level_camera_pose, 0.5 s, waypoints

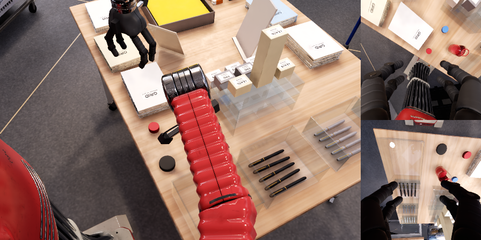R 57 627 399, 20 97 16, -53 -3 85, 89, tips 18 -56 147, 18 50 147, -18 50 147, -18 -50 147. L -136 581 654, -1 100 0, 85 1 -52, 79, tips 18 51 147, 18 -44 147, -18 -44 147, -18 44 147. Camera 1695, 0 81 59, 100 0 0
R514657350520597516447497585089t500500500i500500500m500500500r500500500 L466645413499600500585501448079t500500500i500500500m500500500r500500500

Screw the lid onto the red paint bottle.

R507667356535589529441497581090t500503499i500503500m500503500r500497500 L469659411500600500598500482057t500491500i500513499m500513499r500487499
